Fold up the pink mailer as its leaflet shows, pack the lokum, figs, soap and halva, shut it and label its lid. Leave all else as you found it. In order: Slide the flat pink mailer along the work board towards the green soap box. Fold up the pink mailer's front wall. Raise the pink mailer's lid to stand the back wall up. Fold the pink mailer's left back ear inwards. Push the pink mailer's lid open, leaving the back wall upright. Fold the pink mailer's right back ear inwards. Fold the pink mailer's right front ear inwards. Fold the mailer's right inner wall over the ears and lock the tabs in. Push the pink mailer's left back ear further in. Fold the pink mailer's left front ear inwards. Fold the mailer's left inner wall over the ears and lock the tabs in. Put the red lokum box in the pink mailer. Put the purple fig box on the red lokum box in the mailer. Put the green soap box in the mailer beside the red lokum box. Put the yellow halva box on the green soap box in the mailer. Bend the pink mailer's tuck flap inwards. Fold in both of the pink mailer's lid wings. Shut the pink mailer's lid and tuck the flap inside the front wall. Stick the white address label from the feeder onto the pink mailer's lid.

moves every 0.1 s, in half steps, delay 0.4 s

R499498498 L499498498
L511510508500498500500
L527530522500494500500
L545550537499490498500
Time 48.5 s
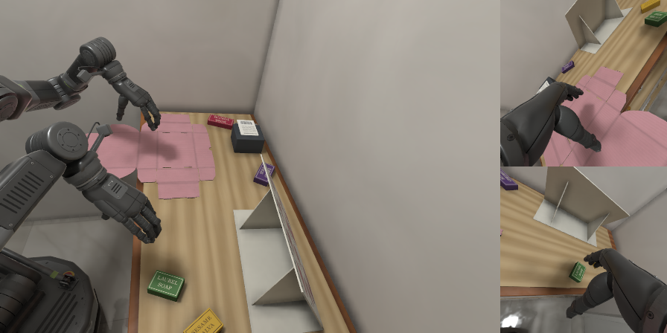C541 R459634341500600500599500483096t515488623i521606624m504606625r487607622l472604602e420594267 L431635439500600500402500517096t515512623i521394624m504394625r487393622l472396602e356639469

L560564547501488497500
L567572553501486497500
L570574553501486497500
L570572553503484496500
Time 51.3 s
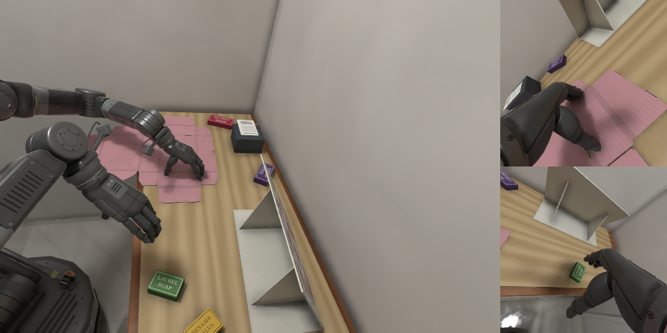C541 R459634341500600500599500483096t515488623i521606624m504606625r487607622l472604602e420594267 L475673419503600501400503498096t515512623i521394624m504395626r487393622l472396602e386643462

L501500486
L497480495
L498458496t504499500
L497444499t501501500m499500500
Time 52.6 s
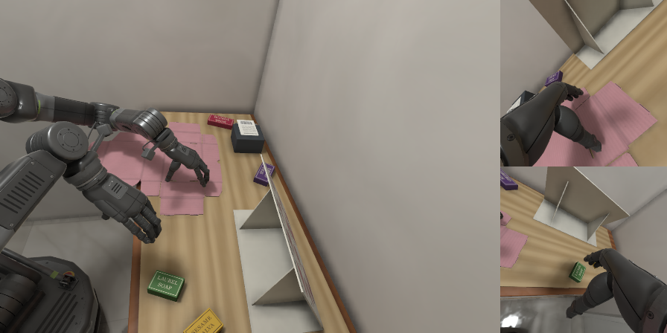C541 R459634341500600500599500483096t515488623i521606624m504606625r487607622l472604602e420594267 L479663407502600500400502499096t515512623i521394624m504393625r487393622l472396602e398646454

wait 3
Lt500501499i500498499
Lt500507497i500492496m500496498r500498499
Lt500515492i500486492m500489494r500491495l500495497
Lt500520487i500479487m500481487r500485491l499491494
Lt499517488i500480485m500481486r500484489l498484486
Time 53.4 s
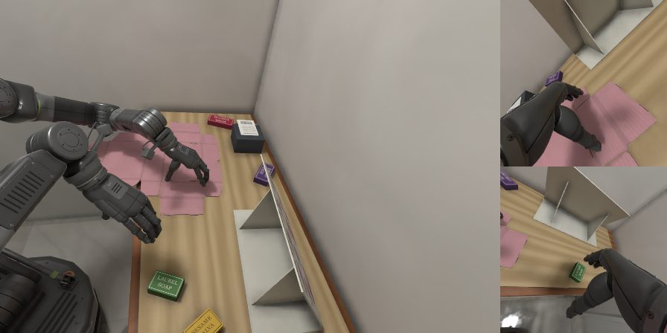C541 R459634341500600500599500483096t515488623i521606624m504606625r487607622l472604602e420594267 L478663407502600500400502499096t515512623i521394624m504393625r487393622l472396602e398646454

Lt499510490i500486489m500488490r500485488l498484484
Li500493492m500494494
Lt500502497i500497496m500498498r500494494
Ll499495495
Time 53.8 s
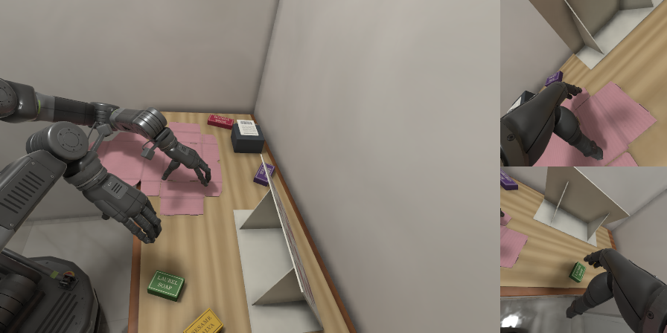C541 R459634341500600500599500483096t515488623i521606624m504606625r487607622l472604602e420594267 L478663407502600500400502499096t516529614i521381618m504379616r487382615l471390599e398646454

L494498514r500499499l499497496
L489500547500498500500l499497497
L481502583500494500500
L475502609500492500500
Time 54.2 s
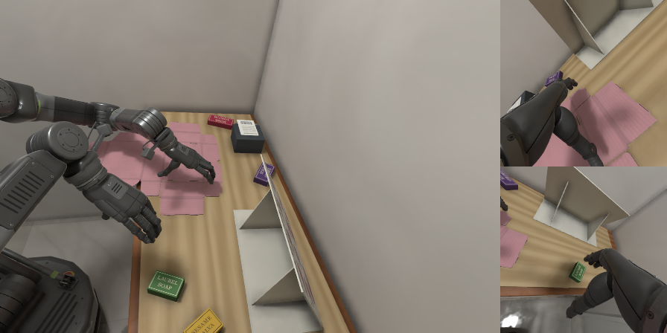C541 R459634341500600500599500483096t515488623i521606624m504606625r487607622l472604602e420594267 L478663407502600500400502499096t515536606i521370608m504370608r487370605l470378587e398646454

L473504623500492500500
L472504626500492500500e420454545
L473502623500492500500e427482525
L473502623500492500500
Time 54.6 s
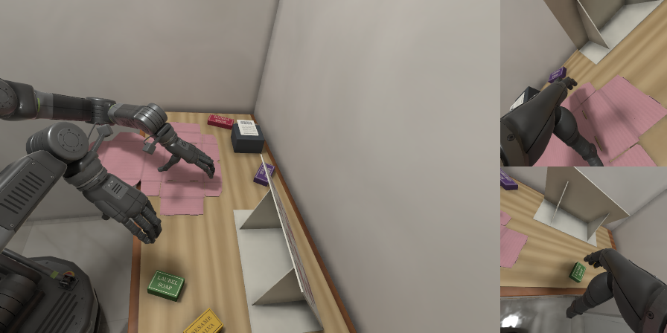C541 R459634341500600500599500483096t515488623i521606624m504606625r487607622l472604602e420594267 L475664422502600500400502496096t515536606i521370607m504370608r487369604l470376584e387640463

L472504626500492500500
L472504626503490501500
L472504626503490501500
L472504626501492502500
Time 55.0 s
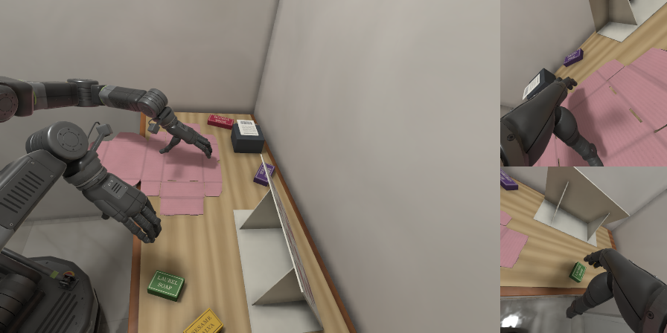C541 R459634341500600500599500483096t515488623i521606624m504606625r487607622l472604602e420594267 L471664445502600500400502491096t515537606i521370607m504370608r487369604l470376585e372635469

L473508619500492500500
L476514611502492499500
L480526586503494501500
L489538547
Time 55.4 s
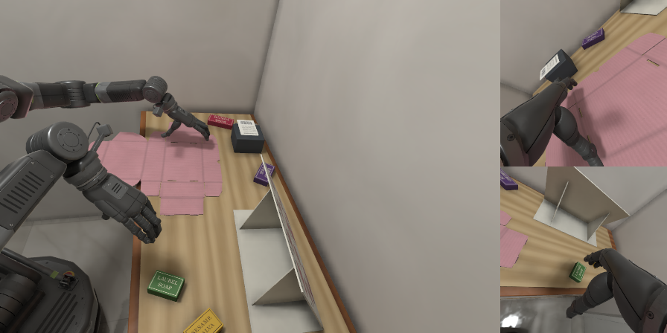C541 R459634341500600500599500483096t515488623i521606624m504606625r487607622l472604602e420594267 L466666472502600500401502485096t515537606i521370607m504370608r487369604l470376585e365639469

L496544518
L497540504
L497526499
hold
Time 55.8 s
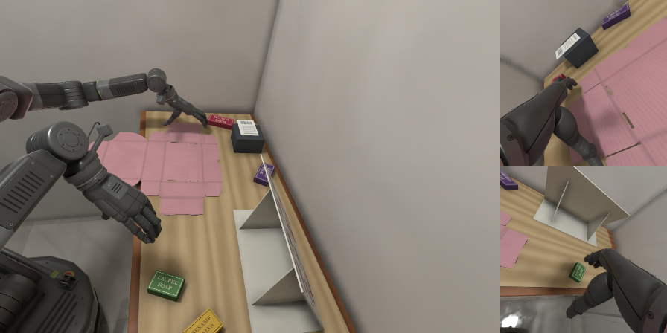C541 R459634341500600500599500483096t515488623i521606624m504606625r487607622l472604602e420594267 L462671493502600500402502481096t515537606i521370607m504370608r487369604l470376585e364640468

hold
L496502488500498500500
L498504479
L501504461499496498500t501499501
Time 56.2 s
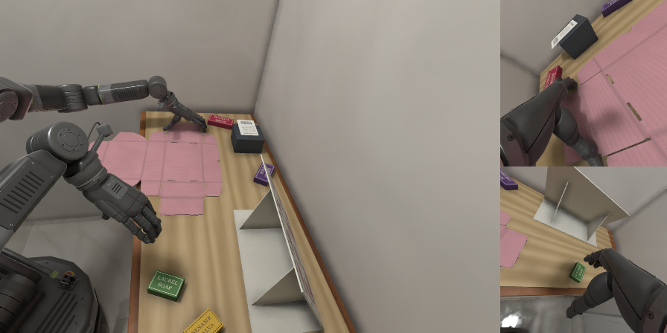C541 R459634341500600500599500483096t515488623i521606624m504606625r487607622l472604602e420594267 L462678494501600500402502481096t515537606i521370607m504370608r487369604l470376585e364642467

L506504447
L508504434t504499501
L510504426500498500500m501501501
L511502424t506499501e501506497
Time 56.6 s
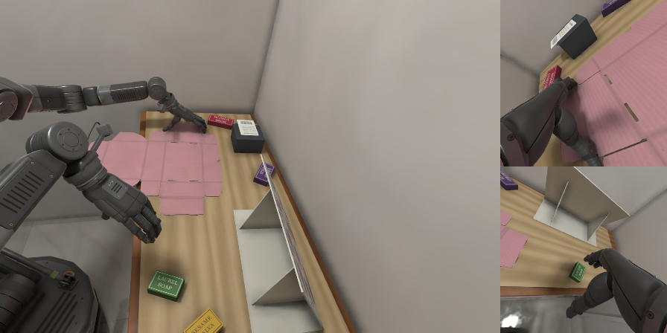C541 R459634341500600500599500483096t515488623i521606624m504606625r487607622l472604602e420594267 L462678492502600501402502479096t513537605i521370607m503369608r487369604l470376585e363643467

L513502423500496500500t507499502m502502501
L511502424
L510502422497498499500t506499502
L510504422497498499500
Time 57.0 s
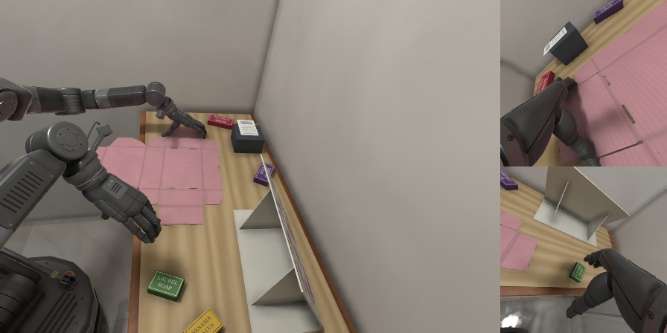C541 R459634341500600500599500483096t515488623i521606624m504606625r487607622l472604602e420594267 L464678479501600501402502478096t512537605i521370607m503368608r487369604l470376585e363645466

L511504424499496498500m501502501
L508504434t505499501
L507504449
L504504469
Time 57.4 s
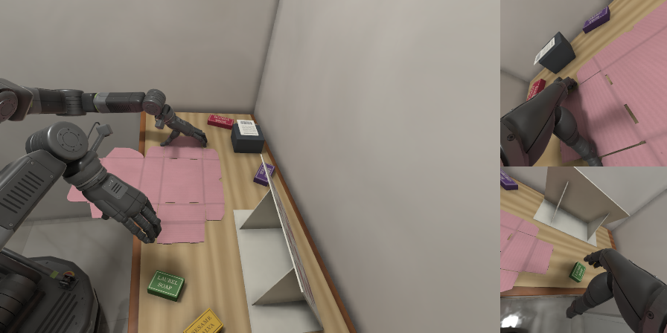C541 R459634341500600500599500483096t515488623i521606624m504606625r487607622l472604602e420594267 L466678464501600500403501476096t515537606i521370607m504369608r487369604l470376585e366646465

L500500487m501502502
L498486496
L496468497
L501446486m500499500
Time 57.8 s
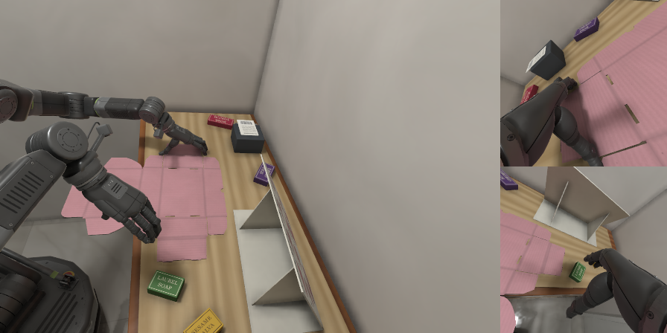C541 R459634341500600500599500483096t515488623i521606624m504606625r487607622l472604602e420594267 L468678453501600501403502475096t515537606i521370607m504370608r487369604l470376585e369647464

L504438470500498500500t497500500m499498499
L506446465t496500499
L504462470t496501499
L502480483
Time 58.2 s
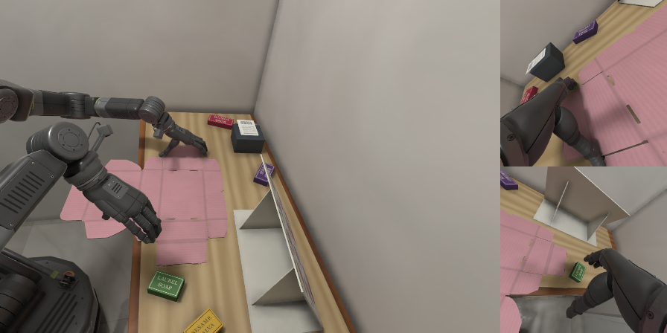C541 R459634341500600500599500483096t515488623i521606624m504606625r487607622l472604602e420594267 L468674452501600500403502475096t519536607i521370607m505372610r487369604l470376585e370645465

hold
hold
hold
R496494497 L499492498
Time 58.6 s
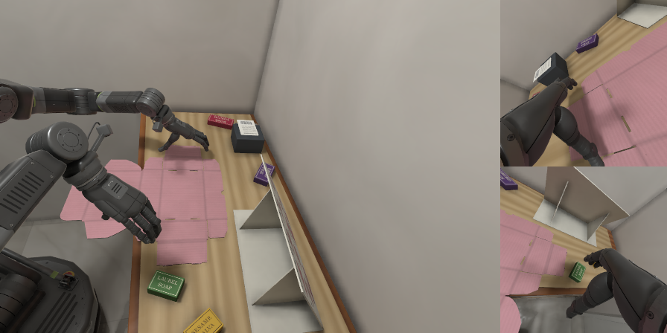C541 R459634341500600500599500483096t515488623i521606624m504606625r487607622l472604602e420594267 L470665446501600500403502474096t516536606i521370607m504370609r487369604l470376585e375641466

R496480497e492468502 L498478496e499488498
R496464497501500497500e483440502 L496462497499500498500e497474495
R495448498e480424504 L497448499e496462493
R495444498e480426506 L497444499e500456496
R499442498e481428508 L499442498502500499500e503456496
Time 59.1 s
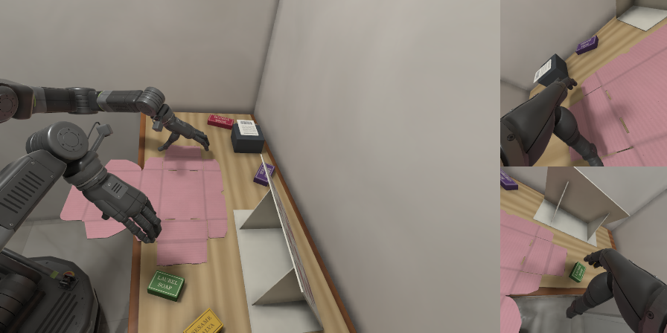C541 R459633341500600500599500483096t515488623i521606624m504606625r487607622l472604602e419592267 L470664446501600500403501474096t515537606i521370607m504370609r487369604l470376585e375640466

R501450497e483438507 L499450498e500460496
R499454498e486442508 L499452498e500460496
R497456499e486446508 L497456499e498460496
R497458499500500500500e488450507 L497458499e498462496
